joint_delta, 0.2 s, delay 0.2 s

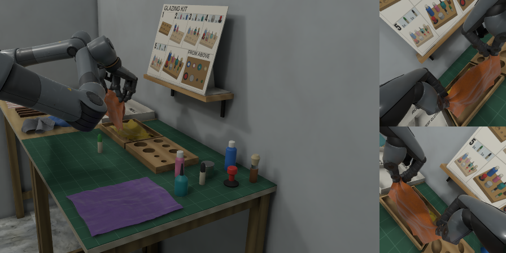R joints 59 12 -51 91 25 -90 57, 599 109 195, -1 0 -100, 98 21 -1, 0, tips 17 33 123, 24 48 124, 6 44 123, -14 43 56. L joints 30 65 -24 114 56 -71 30, 605 277 193, -1 1 -100, -98 21 1, 0, tips 16 -36 124, 24 -52 125, 6 -51 126, -14 -43 56. Torso joints 650. Base. Camera 49 -1109 531, 55 77 -32, 82 -57 5

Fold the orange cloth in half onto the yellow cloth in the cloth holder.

R531506465483529521533500t505540480i498479489m500485490r500500500 L487510512493512510483500t506459478i498521489m500522486r500500500 B500500500
